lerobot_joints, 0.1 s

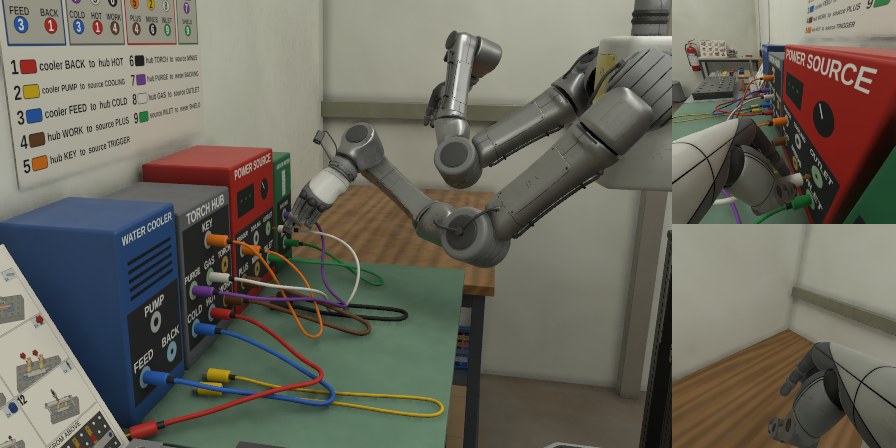R joints 57 -5 49 131 -42 -116 6, 504 -443 292, 37 21 -91, 43 -90 -3, 18, tips 15 27 134, 16 75 136, 7 47 80, -11 43 71. L joints 41 2 -30 80 -27 -109 129, 734 141 135, 58 -1 -81, 2 -100 2, 1, tips 17 -40 134, 17 -66 135, 7 -48 68, -11 -47 60. Torso joints 740. Base. Camera 330 1410 507, 22 -94 -27, -97 -23 0
{"right_j1.pos": 56.9, "right_j2.pos": -5.0, "right_j3.pos": 49.1, "right_j4.pos": 130.9, "right_j5.pos": -41.6, "right_j6.pos": -115.8, "right_j7.pos": 5.9, "right_grip.pos": 17, "right_thumb_x.pos": 14.8, "right_thumb_y.pos": 27.4, "right_thumb_z.pos": 133.8, "right_index_x.pos": 16.4, "right_index_y.pos": 75.4, "right_index_z.pos": 135.5, "right_middle_x.pos": 6.7, "right_middle_y.pos": 46.9, "right_middle_z.pos": 80.3, "right_ring_x.pos": -10.5, "right_ring_y.pos": 43.3, "right_ring_z.pos": 71.3, "left_j1.pos": 41.3, "left_j2.pos": 2.3, "left_j3.pos": -29.7, "left_j4.pos": 80.4, "left_j5.pos": -26.7, "left_j6.pos": -108.7, "left_j7.pos": 129.1, "left_grip.pos": 1, "left_thumb_x.pos": 16.9, "left_thumb_y.pos": -40.1, "left_thumb_z.pos": 133.6, "left_index_x.pos": 16.9, "left_index_y.pos": -65.6, "left_index_z.pos": 135.2, "left_middle_x.pos": 6.9, "left_middle_y.pos": -48.3, "left_middle_z.pos": 67.6, "left_ring_x.pos": -10.7, "left_ring_y.pos": -47.0, "left_ring_z.pos": 59.6, "t1.pos": 740.3, "forward.pos": 0.0, "left.pos": 0.0, "turn_left.pos": 0.0}

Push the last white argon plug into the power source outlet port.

{"right_j1.pos": 56.9, "right_j2.pos": -5.0, "right_j3.pos": 49.1, "right_j4.pos": 130.9, "right_j5.pos": -41.6, "right_j6.pos": -115.8, "right_j7.pos": 5.9, "right_grip.pos": 17, "right_thumb_x.pos": 14.6, "right_thumb_y.pos": 27.5, "right_thumb_z.pos": 133.8, "right_index_x.pos": 16.0, "right_index_y.pos": 75.5, "right_index_z.pos": 135.9, "right_middle_x.pos": 6.7, "right_middle_y.pos": 47.0, "right_middle_z.pos": 80.0, "right_ring_x.pos": -10.5, "right_ring_y.pos": 43.3, "right_ring_z.pos": 71.1, "left_j1.pos": 41.4, "left_j2.pos": 2.2, "left_j3.pos": -29.7, "left_j4.pos": 80.0, "left_j5.pos": -26.7, "left_j6.pos": -108.5, "left_j7.pos": 129.2, "left_grip.pos": 0, "left_thumb_x.pos": 15.9, "left_thumb_y.pos": -49.1, "left_thumb_z.pos": 130.7, "left_index_x.pos": 17.6, "left_index_y.pos": -56.5, "left_index_z.pos": 132.9, "left_middle_x.pos": 6.8, "left_middle_y.pos": -48.9, "left_middle_z.pos": 68.2, "left_ring_x.pos": -10.7, "left_ring_y.pos": -47.1, "left_ring_z.pos": 59.5, "t1.pos": 740.3, "forward.pos": 0.2, "left.pos": 0.0, "turn_left.pos": 0.0}
